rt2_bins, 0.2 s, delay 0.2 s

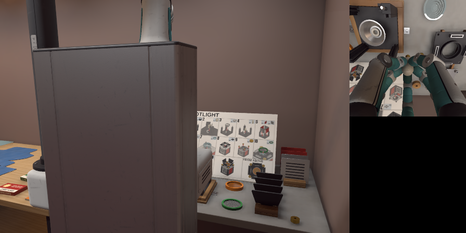R 489 154 984, 1 0 -100, 79 61 1, 15, tips 0 -16 146, 15 -5 146, 9 13 147, -10 12 146, -15 -5 146. Base. Camera -491 -257 1262, 92 35 -17, 36 -93 -1

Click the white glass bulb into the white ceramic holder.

0 119 100 107 127 129 127 254 128 128 128 128 128 128 128 128 128 128 128 128 128 128 128 128 128 128
